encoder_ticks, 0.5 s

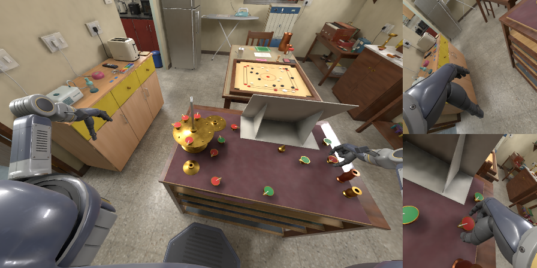R joints 65 66 -67 42 83 -56 -28, 571 -547 861, 2 17 -98, 100 -9 1, 33, tips 15 14 124, 15 80 126, 6 44 74, -10 41 66, -21 39 60. L joints 88 60 -52 83 63 -83 -18, 429 556 984, 0 0 -100, -100 -9 0, 96, tips 15 12 123, 21 -106 124, 4 -106 125, -13 -107 122, -28 -104 102. Torso joints 582. Base. Head 12 49. Camera 109 16 1439, 64 14 -76, 21 -98 0
2793,2796,1286,2524,2993,1414,1734,33,15,14,124,15,80,126,6,44,74,-10,41,66,-21,39,60,3052,2727,1454,2998,2764,1107,1841,96,15,12,123,21,-106,124,4,-106,125,-13,-107,122,-28,-104,102,582,0,0,2048,2185,2610

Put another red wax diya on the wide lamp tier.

2793,2797,1286,2524,2993,1414,1734,20,15,22,124,15,69,126,6,44,74,-10,41,66,-21,39,60,3052,2727,1454,2998,2764,1107,1841,96,15,12,123,21,-106,124,4,-106,125,-13,-107,122,-28,-104,102,582,0,0,2048,2185,2610
